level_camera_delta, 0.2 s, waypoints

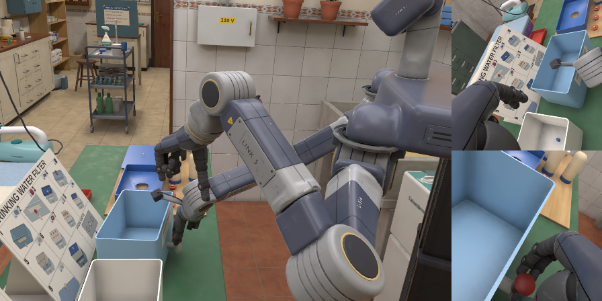R -101 670 990, -21 98 -1, -5 0 100, 20, tips 16 31 124, 24 65 125, 6 65 124, -10 43 56, -22 42 51. L -59 354 704, 0 100 0, 71 0 -70, 96, tips 15 12 123, 24 -105 124, 6 -106 125, -10 -40 66, -22 -39 60. Base. Camera 740, 2 37 93, 100 -6 0

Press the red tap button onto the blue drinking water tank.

R501501500499499499485t501514496i499493498m501493498r500500500l500500500 L500500500t500500500i500500500m500500500r500500500l500500500 B500500500
